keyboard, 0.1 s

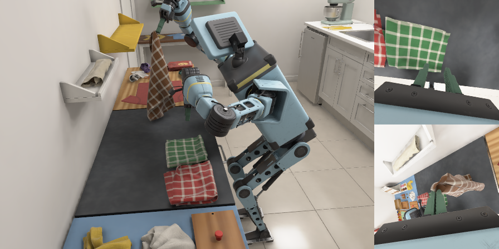R -159 292 1615, -39 77 -49, -5 52 85, 2. L -25 639 1307, -11 99 8, -5 -8 100, 38. Base. Camera 1600, -2 46 89, 100 4 0

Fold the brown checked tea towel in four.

R> d3 r17 q2 j3 z2 L> d2 r2 w2 i1 e3 j1
